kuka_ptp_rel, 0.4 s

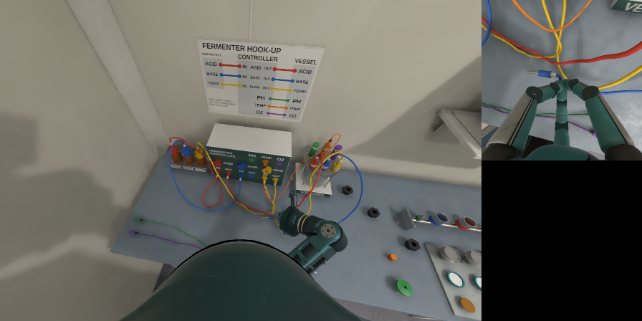R joints 57 2 112 63 -114 86, 360 -168 99, 36 10 -93, -46 -85 -27, 0, tips 0 -4 154, 7 4 155, -7 4 154. Torso joints 777. Base. Camera 105 -1 815, 61 -1 -79, -1 -100 0

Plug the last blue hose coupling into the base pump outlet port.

PTP_REL {A1 -1.92, A2 -1.20, A3 2.39, A4 -1.08, A5 -0.07, A6 -2.23}
GRIP(31.7)
